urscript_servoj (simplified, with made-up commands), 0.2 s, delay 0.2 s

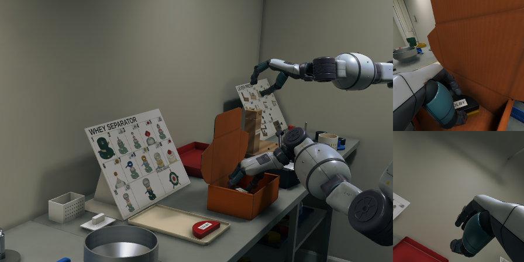R joints 68 60 -65 125 -3 -66 80, 739 -239 354, 67 -5 -74, 74 -6 67, 36, tips 21 30 154, 30 86 154, 6 86 154. L joints 35 23 -48 107 -15 -89 107, 682 79 49, 41 -20 -89, -60 -80 -10, 46, tips 21 -25 153, 30 -87 154, 5 -95 155. Torso joints 543. Base. Camera 165 1702 645, 38 -89 -23, -91 -40 5
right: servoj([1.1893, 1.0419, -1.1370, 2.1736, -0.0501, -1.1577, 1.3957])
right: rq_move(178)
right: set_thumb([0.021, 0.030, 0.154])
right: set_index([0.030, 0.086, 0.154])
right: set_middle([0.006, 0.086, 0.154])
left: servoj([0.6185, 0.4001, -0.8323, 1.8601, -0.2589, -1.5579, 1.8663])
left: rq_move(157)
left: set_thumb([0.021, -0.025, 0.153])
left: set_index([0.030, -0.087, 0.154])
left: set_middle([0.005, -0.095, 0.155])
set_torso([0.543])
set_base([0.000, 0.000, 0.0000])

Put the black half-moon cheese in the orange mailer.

right: rq_move(177)
right: set_thumb([0.022, 0.030, 0.154])
right: set_middle([0.006, 0.087, 0.154])
left: servoj([0.6194, 0.3996, -0.8323, 1.8590, -0.2577, -1.5598, 1.8648])
left: rq_move(149)
left: set_thumb([0.021, -0.023, 0.153])
left: set_index([0.030, -0.089, 0.154])
left: set_middle([0.006, -0.097, 0.155])
set_base([0.000, 0.000, 0.0002])
